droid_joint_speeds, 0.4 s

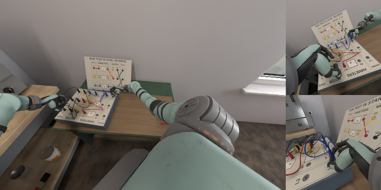R joints 32 23 10 48 107 -64 -5, 595 -270 112, 12 85 -51, 99 -8 10, 1, tips 14 29 90, 18 47 92, 5 37 53. L joints 64 23 -40 61 98 -75 17, 584 3 238, -26 -27 -93, -72 69 0, 11, tips 14 -22 90, 14 -57 92, 6 -36 62. Torso joints 297. Base. Head -46 46. Camera 87 -59 699, 42 -50 -75, -72 -69 5

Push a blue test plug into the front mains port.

[0.06, 0.16, -0.29, 0.12, -0.26, -0.08, 0.77, 1.00, 0.000, 0.000, 0.000, 0.002, -0.003, -0.001, 0.000, 0.000, 0.000, 0.00, 0.00, 0.00, 0.00, 0.00, 0.00, 0.00, 0.86, 0.000, 0.000, 0.000, 0.000, 0.000, 0.000, 0.000, 0.000, 0.000, 0.000, 0.000, 0.000, 0.000, 0.00, 0.00]
